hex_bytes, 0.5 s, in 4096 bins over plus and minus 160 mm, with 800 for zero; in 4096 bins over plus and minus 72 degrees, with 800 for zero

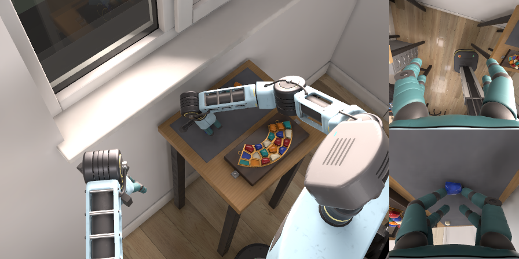R 82 1340 778, 33 91 23, -55 0 83, 24, tips 18 -20 131, 19 20 131, -19 17 130, -19 -17 130. L -158 977 341, 0 100 0, 58 0 81, 112, tips 19 66 131, 19 -66 131, -19 -66 131, -19 66 131. Base. Camera 1366, 2 87 49, 100 -2 0

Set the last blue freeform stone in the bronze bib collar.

7246886B98F4805A0CEB08008008008008008008008008008008008007FB8017FE800800800000800800800800800800800800800800800800800800800
